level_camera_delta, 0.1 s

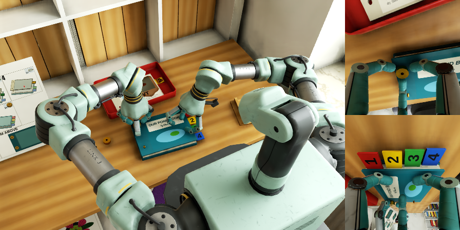R 27 937 718, -39 91 -12, -14 -19 -97, 46, tips 0 -31 133, 27 15 133, -26 15 133. L -123 938 713, 0 100 0, 78 0 63, 34, tips 0 25 133, 21 -12 132, -22 -12 132. Base. Camera 977, 0 78 63, 100 0 0

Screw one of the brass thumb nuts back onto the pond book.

R501505499499500500505t500497502i505500503m500500500 L500501500500431500499t500500500i500500500m500500500 B500500500
